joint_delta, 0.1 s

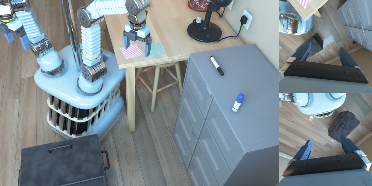R joints -74 21 -27 61 -5 115 45, 312 14 964, 0 0 -100, 0 100 0, 94. L joints 78 -25 -3 71 -5 114 -83, 67 489 961, 0 0 -100, 0 100 0, 94. Torso joints 241. Camera 840 953 1708, -57 -33 -76, -52 86 1

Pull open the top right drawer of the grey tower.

R500501500500500500500500 L500502500498500501500500
